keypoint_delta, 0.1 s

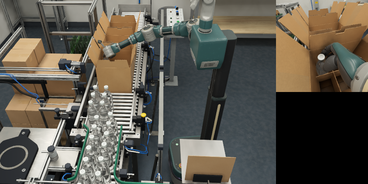R -297 1207 1876, -53 77 37, 55 -2 83, 18, tips 16 34 123, 21 67 125, 4 67 124, -12 63 121, -28 65 110. Base. Camera 1436, -2 65 76, 100 3 0

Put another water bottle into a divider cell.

R500502500505499509491500488t499500500i500501500m500501500r500501500l500500500 B500500500
